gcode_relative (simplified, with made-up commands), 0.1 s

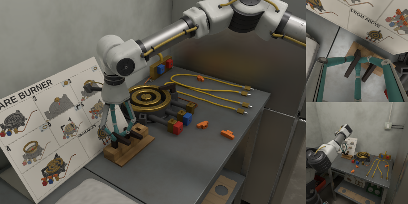R 681 91 908, 3 1 -100, -4 -100 -1, 5, tips 0 -13 198, 4 5 197, -4 5 197. Base. Camera 175 614 1489, 48 -69 -53, -82 -57 0

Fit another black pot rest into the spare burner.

G91 G1 X0.3 Y-1.0 Z13.0 A-0.7 B0.1 C3.6 S43.3
